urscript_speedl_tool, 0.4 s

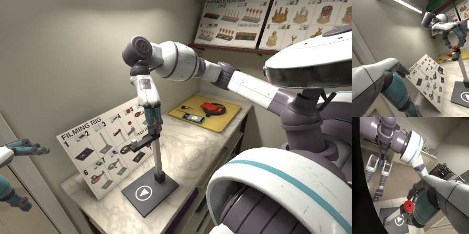R -89 338 501, -2 100 -1, 24 0 -97, 42, tips 21 27 153, 34 89 154, 9 89 154. L -388 364 306, 13 87 47, 10 46 -88, 119, tips 21 14 152, 30 -130 154, 6 -130 154. Base. Camera 1524, -1 53 85, 100 3 0

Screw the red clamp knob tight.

speedl(in_tool([0.000, 0.000, -0.001, -0.01, 0.01, -0.32]), a=5) # right
rq_move(203) # right
set_thumb([0.000, 0.019, 0.000]) # right
set_index([0.000, -0.022, 0.000]) # right
set_middle([-0.001, -0.018, 0.000]) # right
speedl(in_tool([0.000, 0.000, 0.000, 0.00, 0.00, 0.00]), a=5) # left
rq_move(0) # left
set_thumb([0.000, 0.000, 0.000]) # left
set_index([0.000, 0.000, 0.000]) # left
set_middle([0.000, 0.000, 0.000]) # left
set_base([0.000, 0.000, 0.000])
